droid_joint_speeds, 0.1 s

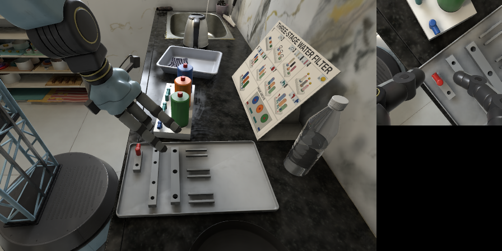R joints 63 61 34 127 54 -13 -59, 531 -192 128, 28 19 -94, 74 -67 8, 39, tips 0 -32 176, 30 122 159, 0 30 178, -30 123 159. Torso joints 765. Base. Camera 618 -618 516, 9 72 -69, 99 -10 3

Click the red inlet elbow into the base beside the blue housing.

[0.52, 0.48, 0.43, 0.19, -0.72, -0.85, 1.34, 0.74, 0.000, 0.000, 0.000, 0.000, 0.000, 0.000, 0.000, 0.000, 0.000, 0.000, 0.000, 0.000, -0.014, 0.000, 0.000, 0.00]
